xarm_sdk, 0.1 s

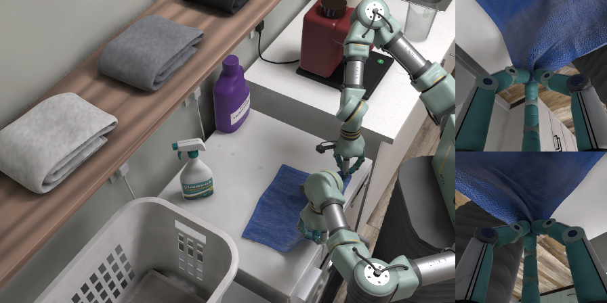R 332 -180 985, -5 12 -99, -35 -93 -10, 4, tips 0 -10 146, 9 4 145, -9 4 146. L 463 48 985, 2 -1 -100, -64 -77 0, 5, tips 0 12 145, 10 -5 144, -8 -4 144. Camera 677 857 2325, 1 -65 -76, -100 2 -4
right.set_servo_cartesian([331.7, -179.6, 984.8, -174.5, 5.3, -19.9])
right.set_gripper_position(24)
right.move_thumb(0.0, -10.3, 145.7)
right.move_index(9.0, 4.2, 145.2)
right.move_middle(-9.2, 3.7, 145.7)
left.set_servo_cartesian([463.4, 48.4, 985.0, -179.8, -1.3, -40.0])
left.set_gripper_position(32)
left.move_thumb(0.0, 11.7, 145.2)
left.move_index(9.8, -4.9, 144.4)
left.move_middle(-8.3, -4.4, 144.0)

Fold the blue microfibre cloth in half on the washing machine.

right.set_servo_cartesian([363.0, -200.2, 976.5, -174.5, 3.3, -20.0])
right.set_gripper_position(0)
right.move_thumb(0.0, 1.4, 139.4)
right.move_index(-5.4, -3.5, 136.4)
right.move_middle(6.6, -3.5, 135.8)
left.set_servo_cartesian([497.3, 32.4, 976.1, -179.6, -2.2, -40.0])
left.set_gripper_position(0)
left.move_thumb(0.0, 1.1, 139.7)
left.move_index(-4.1, 2.0, 136.3)
left.move_middle(3.4, 1.9, 136.4)
